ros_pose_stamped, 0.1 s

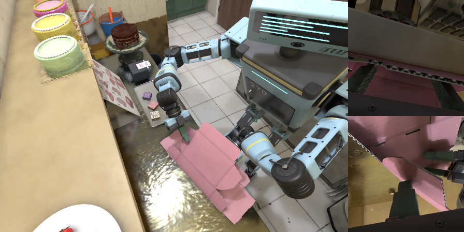R 513 -87 942, 3 70 -71, -100 5 1, 0. L 452 52 836, 93 -4 -38, 5 100 0, 89. Base. Camera 773 259 1682, -31 -52 -79, -82 57 -6
right_pose: {position: {x: 0.5128, y: -0.0872, z: 0.9417}, orientation: {x: -0.639, y: 0.670, z: 0.263, w: 0.272}}
right_gripper: {position: 0.0000}
left_pose: {position: {x: 0.4520, y: 0.0524, z: 0.8363}, orientation: {x: 0.019, y: 0.829, z: -0.013, w: 0.559}}
left_gripper: {position: 0.0890}
base: {forward: 0.0000, left: 0.0000, turn_left: 0.000}

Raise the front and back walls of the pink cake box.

right_pose: {position: {x: 0.5651, y: -0.0940, z: 0.9525}, orientation: {x: -0.629, y: 0.657, z: 0.287, w: 0.301}}
right_gripper: {position: 0.0004}
left_pose: {position: {x: 0.4515, y: 0.0539, z: 0.8248}, orientation: {x: 0.021, y: 0.840, z: -0.012, w: 0.542}}
base: {forward: -0.0001, left: -0.0002, turn_left: 0.000}
